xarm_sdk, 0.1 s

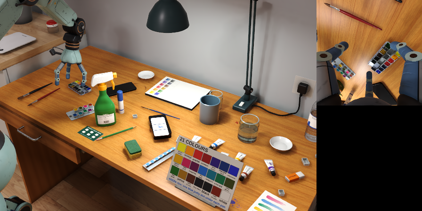R 498 122 809, -28 3 -96, 95 -14 -28, 109, tips 0 -62 147, 54 31 147, -54 31 147. Base. Camera -443 -1009 1615, 68 47 -56, 56 -83 -1
arm.set_servo_cartesian([498.4, 122.2, 809.4, -163.6, 0.9, 81.7])
arm.set_gripper_position(653)
arm.move_thumb(0.0, -62.5, 147.0)
arm.move_index(54.3, 31.3, 146.9)
arm.move_middle(-54.3, 31.3, 146.5)
base.move(0.0, 0.0, 0.0)

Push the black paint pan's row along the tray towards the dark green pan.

arm.set_servo_cartesian([502.9, 130.4, 807.5, -162.9, 0.9, 74.2])
arm.set_gripper_position(655)
arm.move_thumb(0.0, -62.3, 147.0)
arm.move_index(54.6, 31.5, 146.9)
arm.move_middle(-54.6, 31.5, 146.5)
base.move(0.1, 0.0, 0.0)
